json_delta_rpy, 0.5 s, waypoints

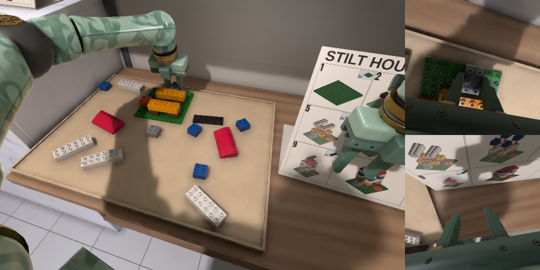R 497 -126 131, 0 0 -100, 23 -97 0, 43. L 668 384 50, 24 5 -97, 24 -97 1, 30. Base. Head 27 48. Camera 195 36 440, 60 30 -74, 45 -89 0

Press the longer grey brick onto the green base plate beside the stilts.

{"right": {"position": {"x": -0.2, "y": 0.2, "z": 0.2}, "grip": 0.38}, "left": {"position": {"x": -4.7, "y": 1.0, "z": -8.6}, "grip": 0.00}, "base": {"forward": -0.3, "left": -0.3, "turn_left": 0.0}, "head": {"pan": -0.1, "tilt": 0.0}}
